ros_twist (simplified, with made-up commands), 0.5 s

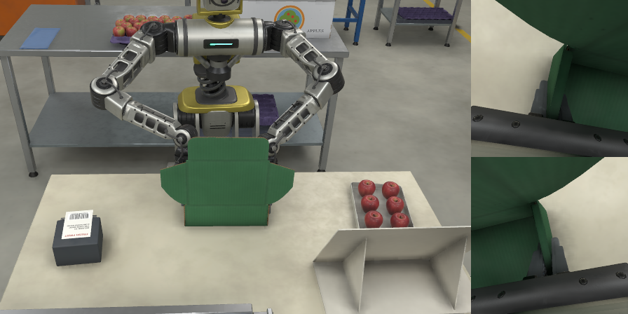R 504 -141 48, 31 -2 -95, -9 -100 0, 9. L 532 102 23, 31 -2 -95, -8 -100 0, 9. Base. Camera 1730 -169 1062, -81 12 -57, 12 99 3

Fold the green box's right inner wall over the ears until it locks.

right_twist: {linear: {x: 0.000, y: 0.000, z: 0.000}, angular: {x: 0.00, y: 0.00, z: 0.00}}
right_gripper: {position: 0.000}
left_twist: {linear: {x: 0.000, y: 0.000, z: 0.000}, angular: {x: 0.00, y: 0.00, z: 0.00}}
left_gripper: {position: 0.000}
cmd_vel: {linear: {x: 0.000, y: 0.000}, angular: {z: 0.000}}
